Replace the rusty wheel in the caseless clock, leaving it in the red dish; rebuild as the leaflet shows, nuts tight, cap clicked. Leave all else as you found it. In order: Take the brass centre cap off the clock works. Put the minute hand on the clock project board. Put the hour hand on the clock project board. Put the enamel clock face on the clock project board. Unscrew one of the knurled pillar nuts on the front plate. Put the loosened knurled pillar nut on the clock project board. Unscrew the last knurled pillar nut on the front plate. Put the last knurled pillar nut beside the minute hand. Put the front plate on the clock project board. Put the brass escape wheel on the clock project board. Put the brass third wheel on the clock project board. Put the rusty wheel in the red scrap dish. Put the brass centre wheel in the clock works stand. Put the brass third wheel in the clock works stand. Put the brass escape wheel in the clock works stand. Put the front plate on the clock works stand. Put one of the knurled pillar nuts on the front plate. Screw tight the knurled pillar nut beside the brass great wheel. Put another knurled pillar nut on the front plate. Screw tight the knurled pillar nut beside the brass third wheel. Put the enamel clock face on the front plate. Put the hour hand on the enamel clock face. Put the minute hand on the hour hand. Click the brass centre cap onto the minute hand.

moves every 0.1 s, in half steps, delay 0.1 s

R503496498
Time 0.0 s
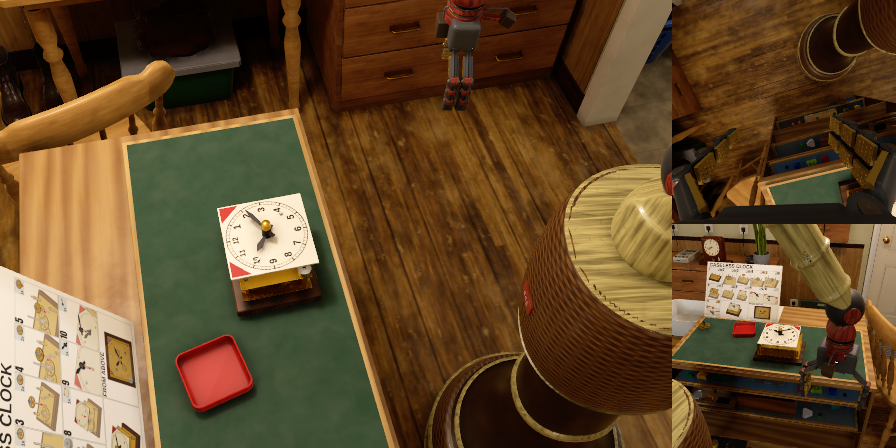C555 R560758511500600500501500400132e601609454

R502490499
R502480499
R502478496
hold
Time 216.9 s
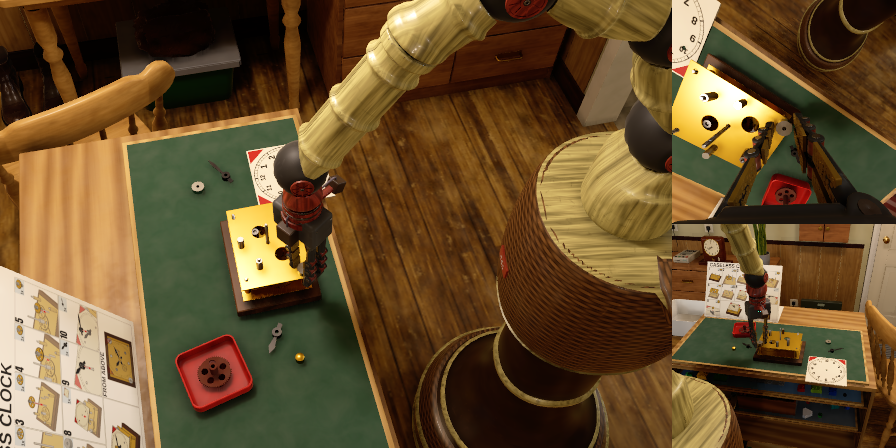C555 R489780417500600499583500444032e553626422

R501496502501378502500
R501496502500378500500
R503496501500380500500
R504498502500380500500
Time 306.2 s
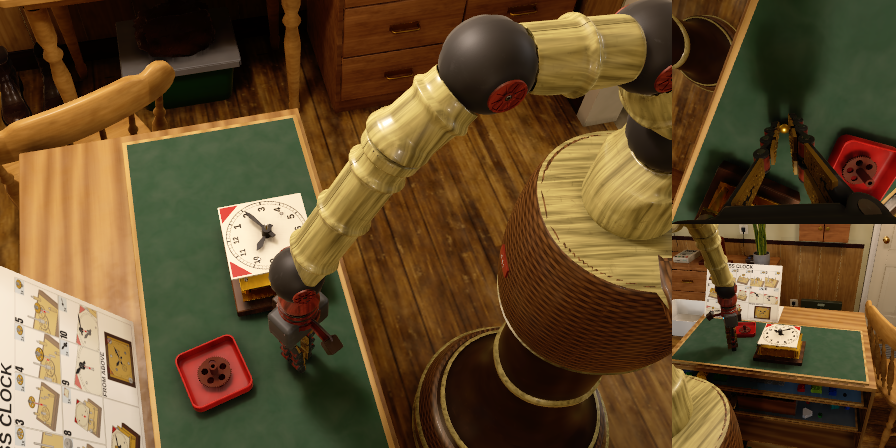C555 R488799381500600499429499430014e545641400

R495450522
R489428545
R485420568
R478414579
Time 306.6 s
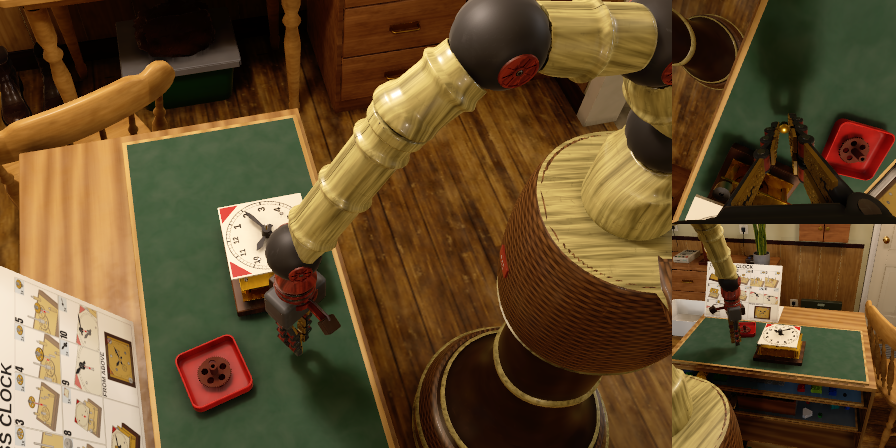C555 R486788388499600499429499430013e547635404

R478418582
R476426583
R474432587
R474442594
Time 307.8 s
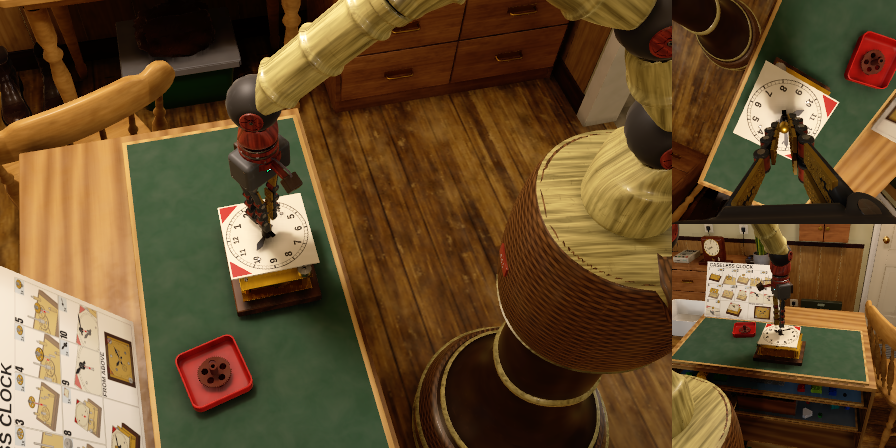C555 R471764433500600499429499430013e551623430

R503498501
hold
hold
R501498502
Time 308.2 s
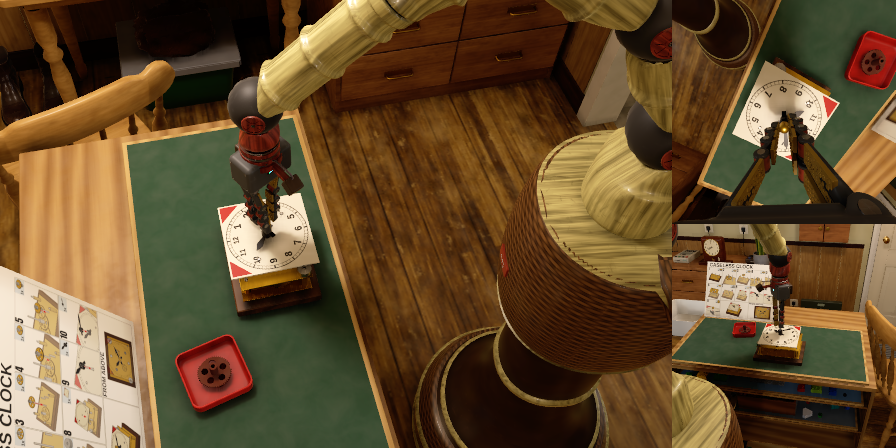C555 R472764433499600500429499430013e551624430

R501500502
R501502502
R501504502
R501504502
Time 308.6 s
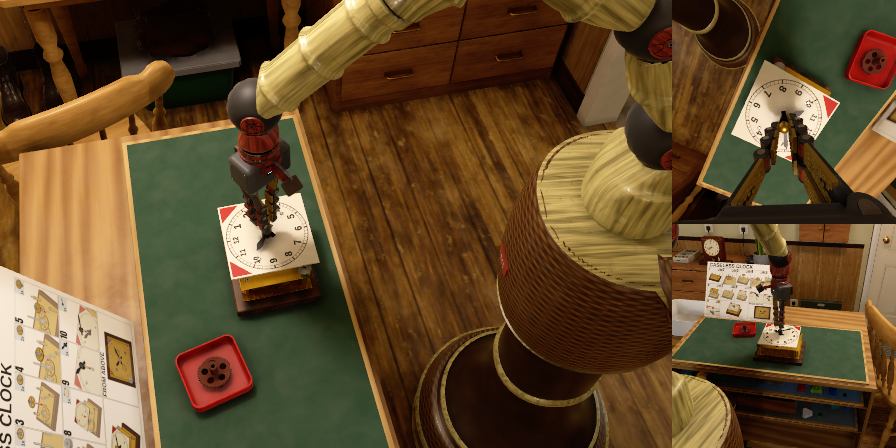C555 R471765433499600499429499430013e551624430

R504504502
R502506503
R502506503
R501504502
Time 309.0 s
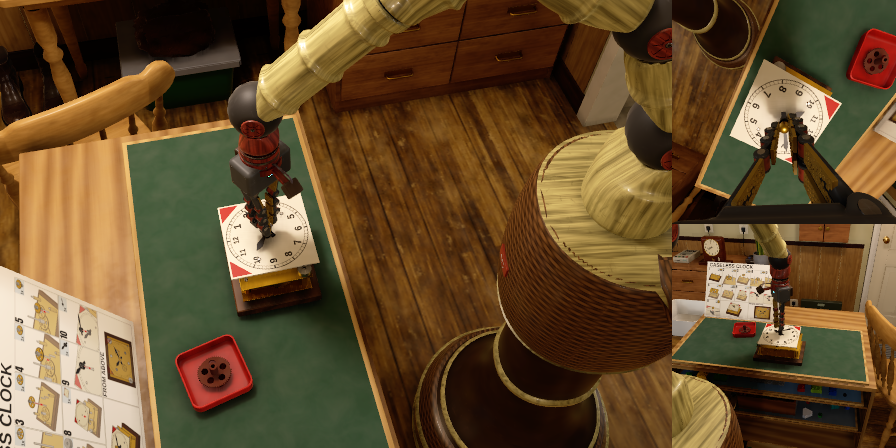C555 R471767433499600499429499430013e550625430

hold
hold
R502502503
R504506502
R504510502
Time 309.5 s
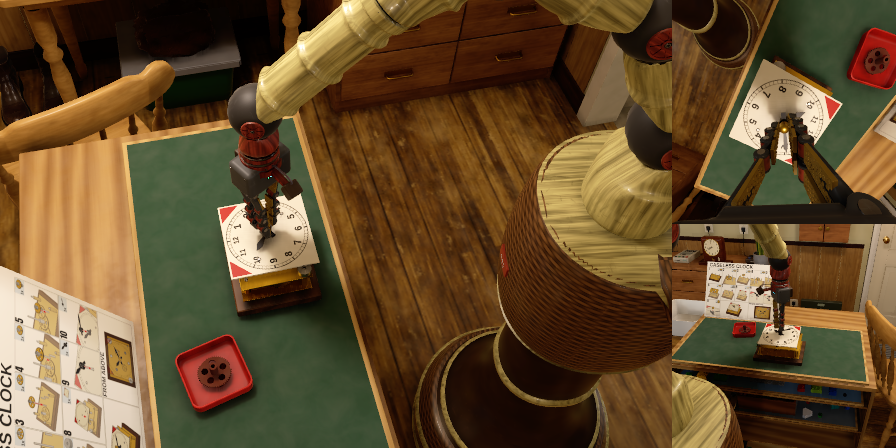C555 R471768433499600499429499430013e549626430

R504514502
hold
hold
R502508503
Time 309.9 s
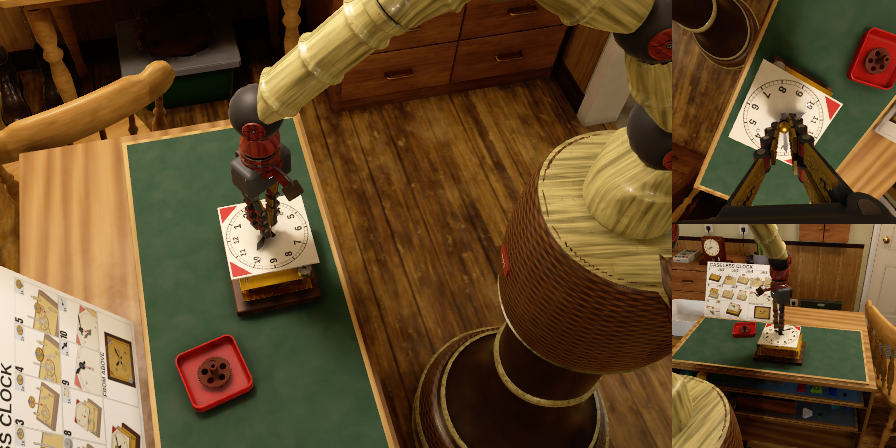C555 R471768432499600499429499430013e549626430

R502502503
R502498503
R501494502
R501492502
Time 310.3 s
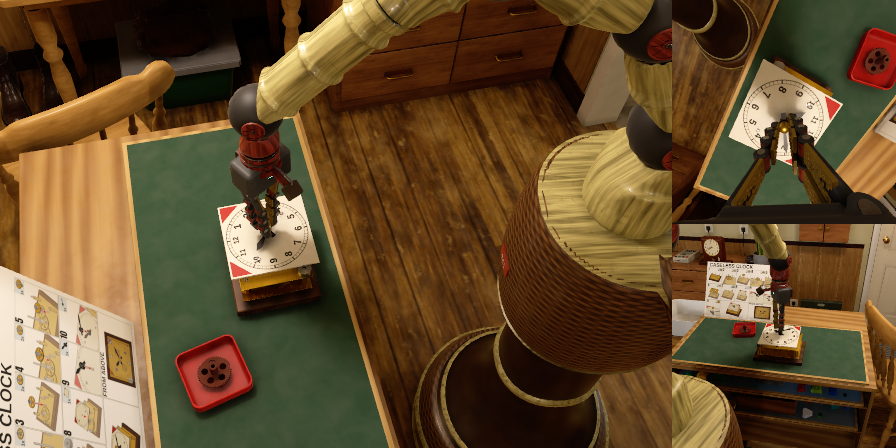C555 R471768432499600499429499430013e549626430

hold
hold
R504496502
hold
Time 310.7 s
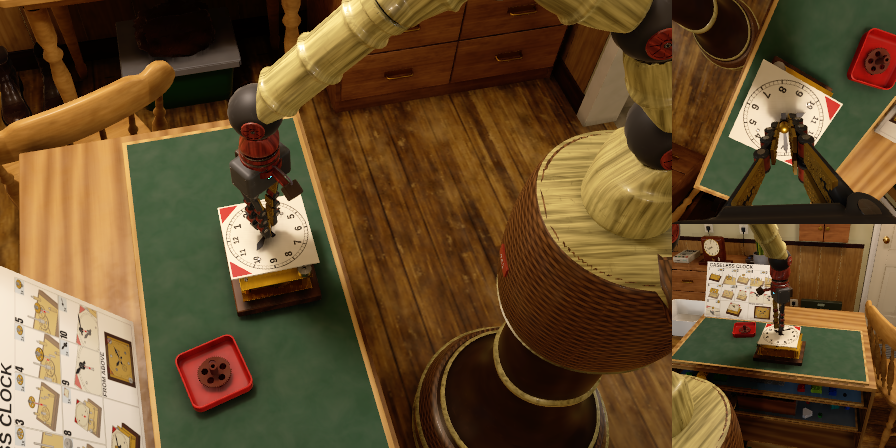C555 R471768432499600499429499430013e550626430

hold
hold
R504496502500500500515
hold
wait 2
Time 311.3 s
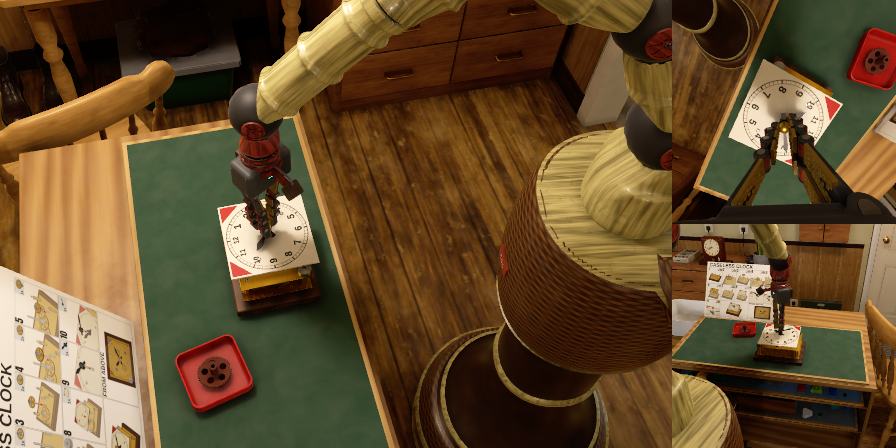C555 R471768432499600499429499430014e550625430

hold
hold
hold
hold
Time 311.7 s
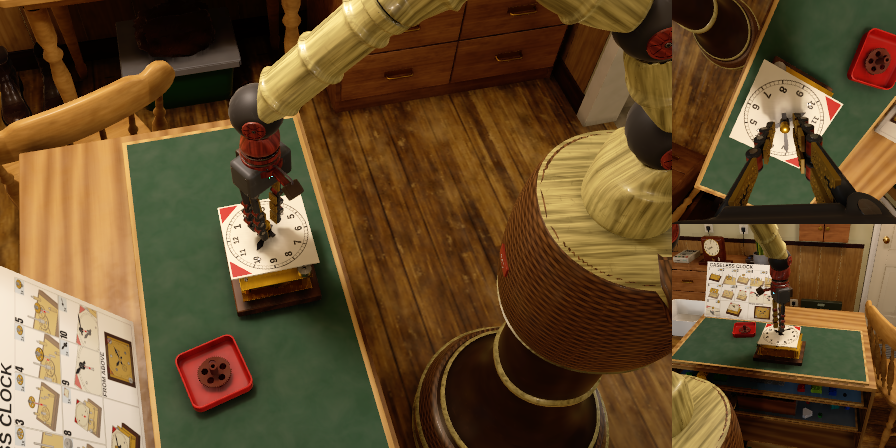C555 R472768433499600499429499430029e550625430

R503470501
R506442501500500500540
R517416501500500500540
R534408501500500500540
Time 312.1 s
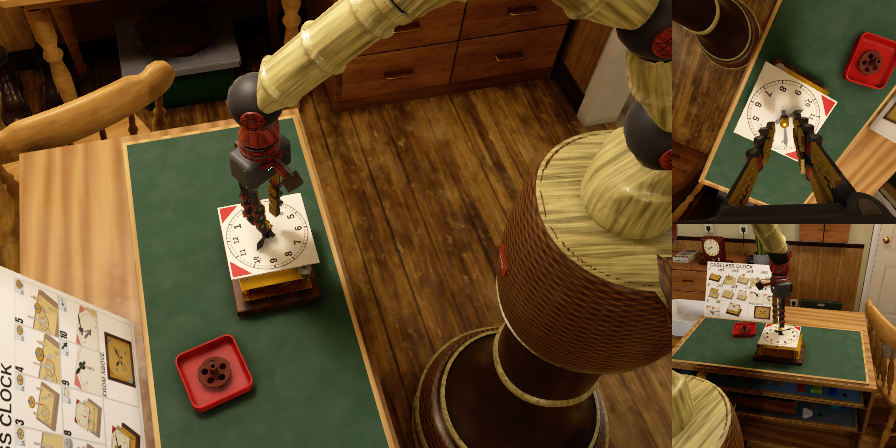C555 R472760433499600499429499430029e552622430

R546400501500500500540
R552400499500500500540
R545416499499500498540
R532440501501500497540
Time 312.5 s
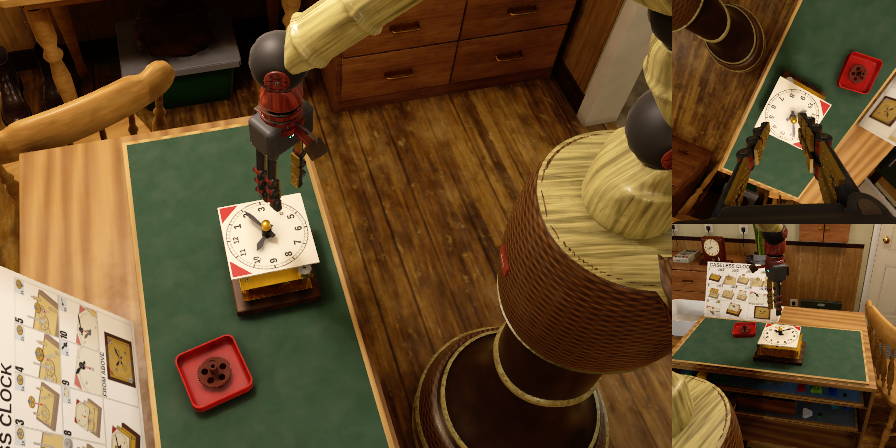C555 R481740432498600500429498429051e567610430

R516470502501500497540
R506490501499500498540
R501500502499500498540
R502498503500500500540
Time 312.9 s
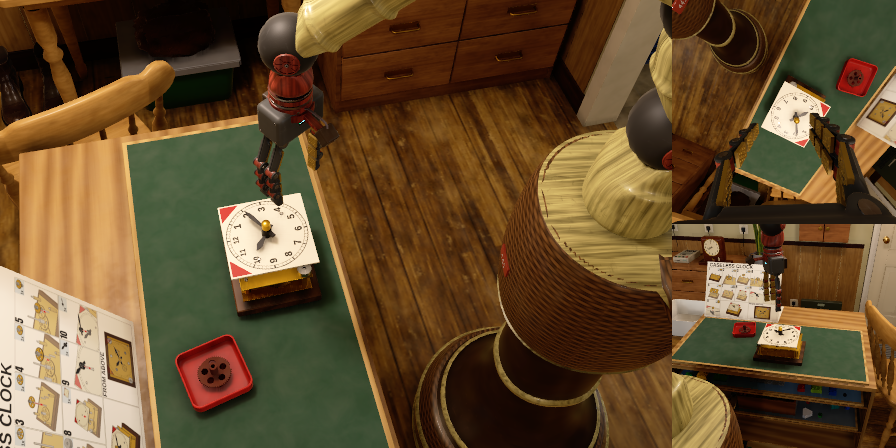C555 R484735432499600499429499429086e572605429

R504496502500500500540
R506494501500500500533
hold
hold
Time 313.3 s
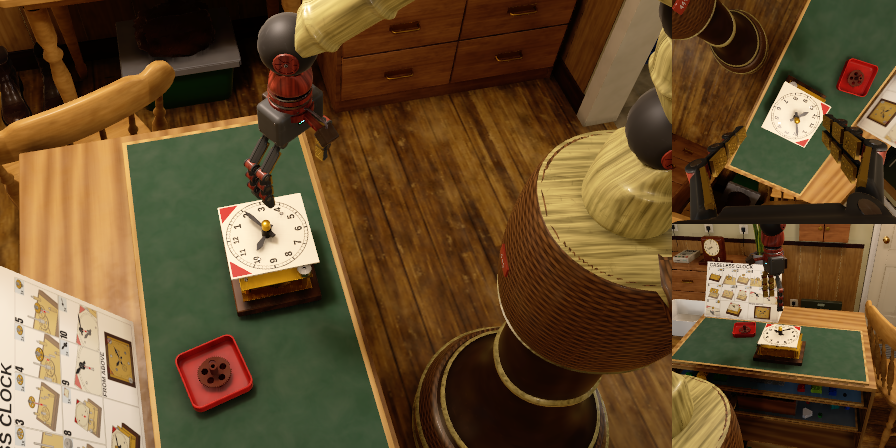C555 R484735432499600500429499429121e572605429

hold
hold
hold
hold
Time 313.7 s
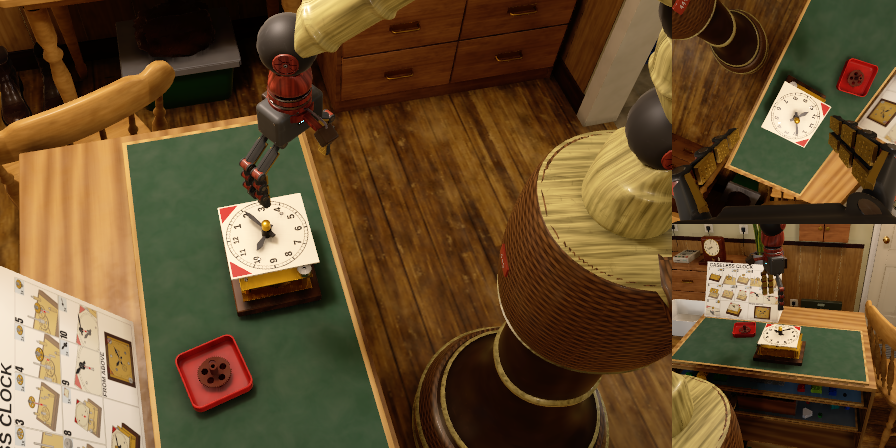C555 R484735432499600500429499429132e572605429

hold
hold
hold
hold
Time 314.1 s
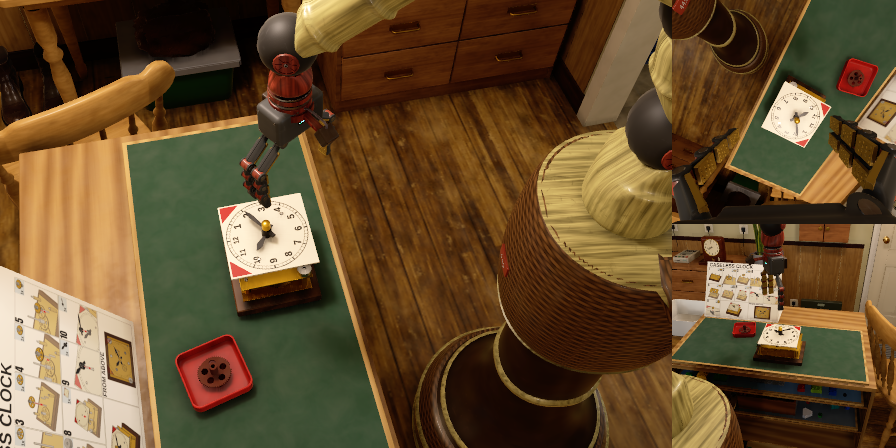C555 R484735432499600500429499429132e572605429

hold
hold
hold
hold
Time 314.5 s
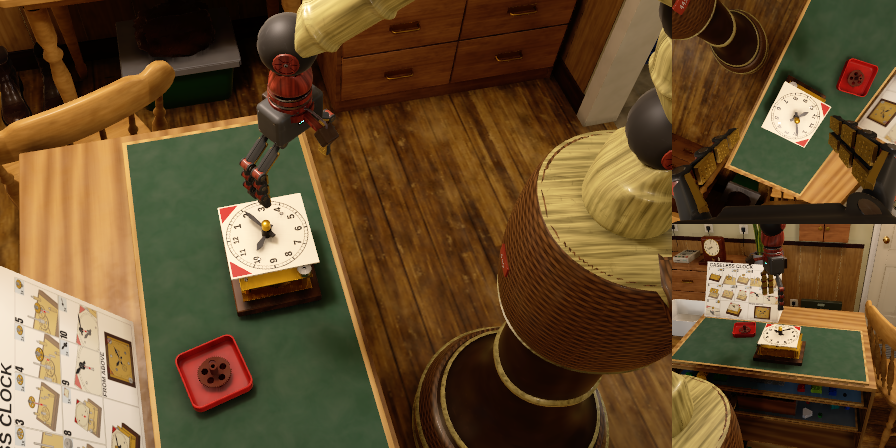C555 R484735432499600500429499429132e572605429

done
